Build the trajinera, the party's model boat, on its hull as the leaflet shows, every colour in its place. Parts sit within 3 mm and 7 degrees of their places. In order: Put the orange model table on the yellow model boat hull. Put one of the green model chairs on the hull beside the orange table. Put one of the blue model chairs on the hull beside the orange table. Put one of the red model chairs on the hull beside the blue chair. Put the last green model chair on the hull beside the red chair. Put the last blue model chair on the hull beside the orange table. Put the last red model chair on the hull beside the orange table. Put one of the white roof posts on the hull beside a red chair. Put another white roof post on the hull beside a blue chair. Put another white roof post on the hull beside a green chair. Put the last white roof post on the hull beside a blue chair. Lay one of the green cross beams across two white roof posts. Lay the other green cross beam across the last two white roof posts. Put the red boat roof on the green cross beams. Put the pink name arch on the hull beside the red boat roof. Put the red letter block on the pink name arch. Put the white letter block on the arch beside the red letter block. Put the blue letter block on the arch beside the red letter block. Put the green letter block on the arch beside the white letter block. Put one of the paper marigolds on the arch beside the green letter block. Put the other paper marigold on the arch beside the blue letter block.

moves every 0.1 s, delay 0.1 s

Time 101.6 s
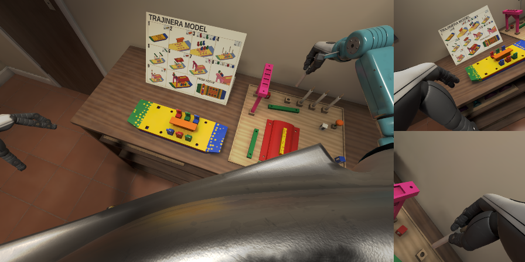C563 R603612375500600504511496599005t514537625i521556626m504558626e608580278 L395601295528596492472500404096t515512623i521394624m504394625e380575208 E483563

R464459503t500507498i500495498m500494498
R456470504
R448483505
R444496505t499500500i499502501m500497499
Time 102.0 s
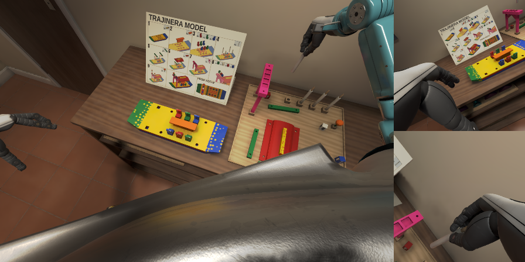C563 R589595376501600504511496599003t514538624i522554625m504558626e607576287 L395601295528596492472500404096t515512623i521394624m504394625e380575208 E483563

R443505504t500501500i499504501m499496497
R444510502i499504501m499495497
R444512501t501503500i499503501m500494497
R443512498t501505499i499500500
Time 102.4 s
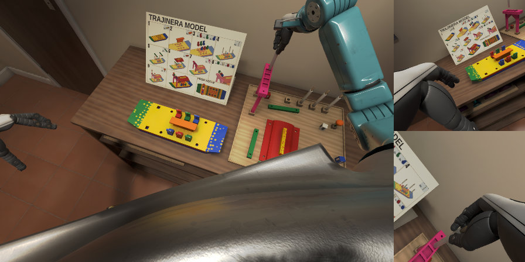C563 R565596378501600503511497599006t514536625i521557626m503556625e596580296 L395601295528596492472500404096t515512623i521394624m504394625e380575208 E483563

R443512496t501507498i500498500m501495498
R444511494
R445512493
R445512491
